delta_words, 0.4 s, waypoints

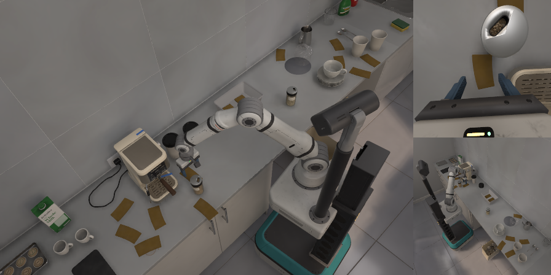R -235 1460 903, 0 100 0, -73 0 -69, 74. Base. Camera 1534, -8 80 60, 99 11 0

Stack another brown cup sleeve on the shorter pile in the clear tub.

R left 1 down 58 near 1 ccw 1
